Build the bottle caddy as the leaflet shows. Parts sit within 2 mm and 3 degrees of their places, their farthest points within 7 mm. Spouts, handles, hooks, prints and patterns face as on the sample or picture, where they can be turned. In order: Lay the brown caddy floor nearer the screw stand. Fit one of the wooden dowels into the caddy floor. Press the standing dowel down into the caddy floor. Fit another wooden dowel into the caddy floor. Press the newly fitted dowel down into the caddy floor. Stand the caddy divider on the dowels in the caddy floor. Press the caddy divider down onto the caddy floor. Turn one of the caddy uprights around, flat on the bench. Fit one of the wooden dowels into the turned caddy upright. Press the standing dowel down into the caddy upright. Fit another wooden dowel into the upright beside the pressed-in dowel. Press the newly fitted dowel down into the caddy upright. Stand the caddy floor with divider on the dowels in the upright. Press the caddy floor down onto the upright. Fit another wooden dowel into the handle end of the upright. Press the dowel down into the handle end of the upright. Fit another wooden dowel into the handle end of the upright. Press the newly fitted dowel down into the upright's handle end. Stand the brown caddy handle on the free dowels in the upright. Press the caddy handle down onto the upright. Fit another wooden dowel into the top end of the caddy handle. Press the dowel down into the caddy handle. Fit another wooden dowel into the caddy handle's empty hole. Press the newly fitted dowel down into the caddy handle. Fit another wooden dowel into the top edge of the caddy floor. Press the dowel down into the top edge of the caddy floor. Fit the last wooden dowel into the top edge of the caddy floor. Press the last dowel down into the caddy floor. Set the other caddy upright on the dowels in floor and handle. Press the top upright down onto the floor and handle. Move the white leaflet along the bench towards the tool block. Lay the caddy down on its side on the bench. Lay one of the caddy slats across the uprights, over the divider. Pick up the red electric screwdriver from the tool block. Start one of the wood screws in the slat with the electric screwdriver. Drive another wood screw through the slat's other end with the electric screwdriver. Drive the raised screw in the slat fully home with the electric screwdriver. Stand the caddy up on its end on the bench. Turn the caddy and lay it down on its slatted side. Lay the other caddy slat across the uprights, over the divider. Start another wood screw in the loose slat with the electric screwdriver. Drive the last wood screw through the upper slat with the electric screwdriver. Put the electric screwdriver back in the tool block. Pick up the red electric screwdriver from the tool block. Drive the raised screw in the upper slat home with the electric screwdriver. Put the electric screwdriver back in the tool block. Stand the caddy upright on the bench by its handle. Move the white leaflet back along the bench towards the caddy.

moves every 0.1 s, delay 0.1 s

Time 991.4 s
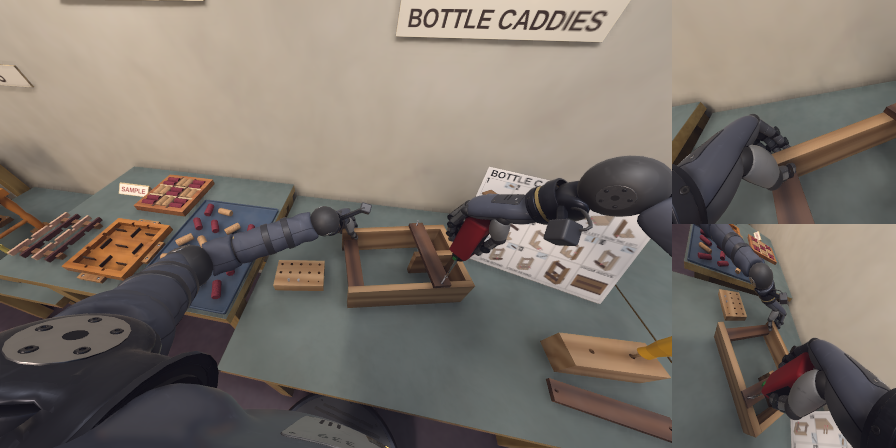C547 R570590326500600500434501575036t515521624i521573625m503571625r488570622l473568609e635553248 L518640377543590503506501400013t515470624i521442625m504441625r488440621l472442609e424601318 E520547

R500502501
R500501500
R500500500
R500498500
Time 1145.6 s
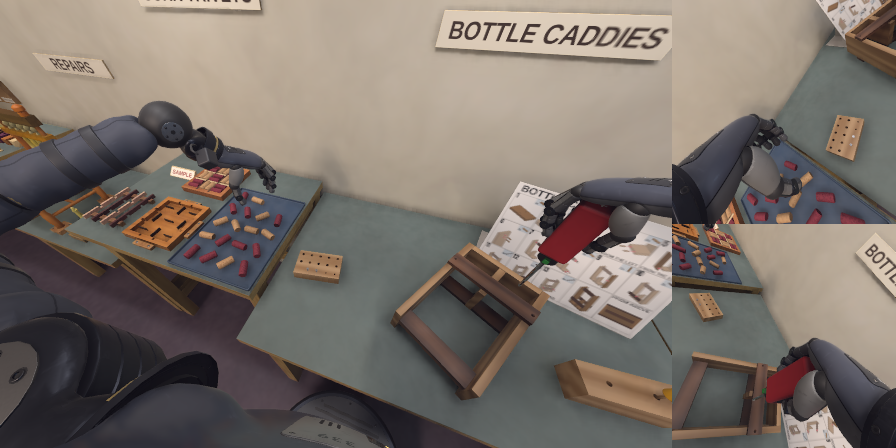C547 R589571313498600499467500595032t494522621i522566624m506572625r488576622l473568609e639550228 L453588364500600500425500433060t515491624i521416625m504415625r487415622l472413609e377550294 E520547

R453517515501493500500
R453518514500493500500
R453517515500492501500
R453517515500492501500
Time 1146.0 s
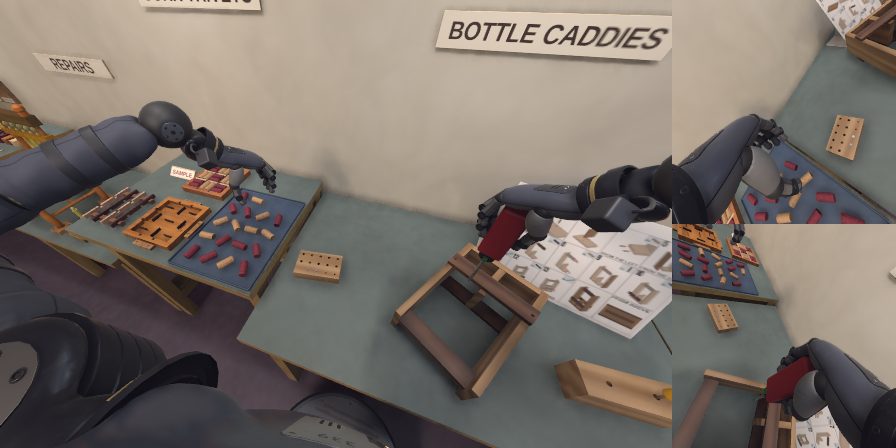C547 R569579320498600499457500590032t494522621i522566624m506572625r488576622l473568609e636552244 L453588364500600500425500433060t515491624i521416625m504415625r487415622l472413609e377550294 E520547

R453517515500493501500
R454517515500493501500e483507539
R454517515501493501500e481506537
R454517514501493500500
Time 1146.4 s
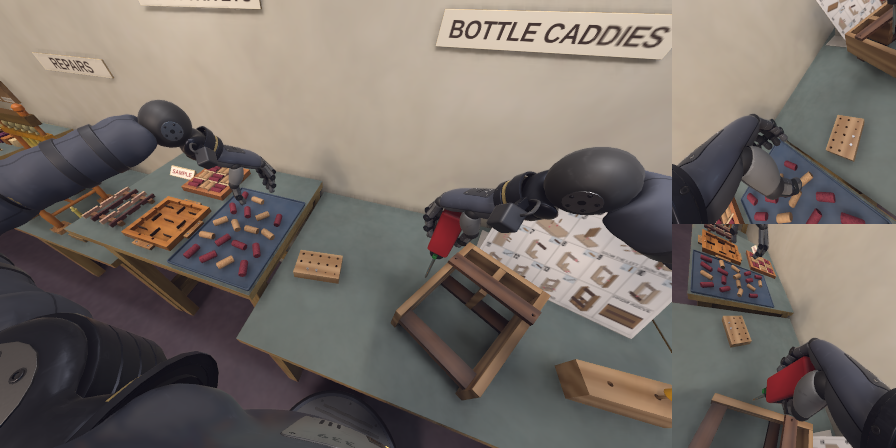C547 R549586327497600499447499585032t494522621i522566624m506572625r488576622l473568609e628555261 L453588364500600500425500433060t515491624i521416625m504415625r487415622l472413609e377550294 E520547

R454516514500493500500
R454517514500493501500
R454516515501493501500
R454515515501494501500
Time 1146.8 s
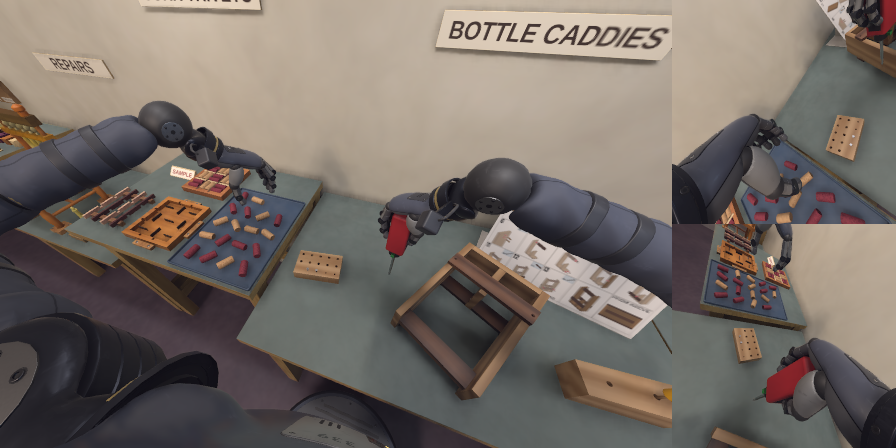C547 R529594333496600498439499579032t494522621i522566624m506572625r488576622l473568609e616560277 L453588364500600500425500433060t515491624i521416625m504415625r487415622l472413609e377550294 E520547

R454514515500494501500e466505530
R453514515500494501500
R453513515501494500500
R453514514501494501500
